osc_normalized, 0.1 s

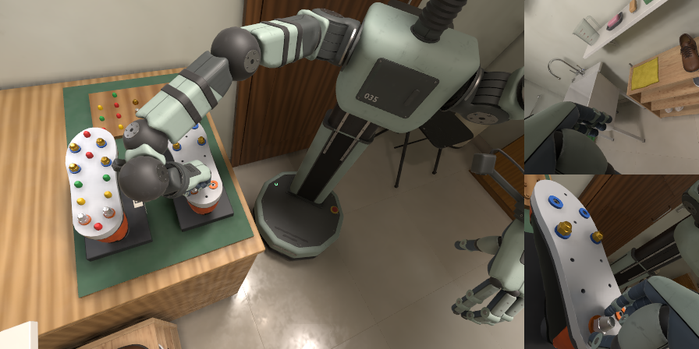R 513 -339 189, 0 0 -100, -96 27 0, 12, tips 12 23 104, 13 59 105, 5 37 62, -8 34 55. L 546 137 379, 0 0 -100, -100 0 0, 81, tips 13 10 103, 18 -89 104, 3 -89 105, -11 -90 102. Base. Camera 750 -158 737, -53 -8 -84, -38 91 15

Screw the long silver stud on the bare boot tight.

[-0.001, -0.002, 0.002, 0.000, 0.000, 0.000, 0.75, 0.000, 0.000, 0.000, 0.001, 0.007, 0.000, 0.000, 0.000, 0.000, 0.000, 0.000, 0.000, -0.002, -0.002, 0.001, 0.000, 0.000, 0.000, -1.00, 0.000, 0.000, 0.000, 0.000, 0.000, 0.000, 0.000, 0.000, 0.000, 0.000, 0.000, 0.000, 0.000, 0.000, 0.000]
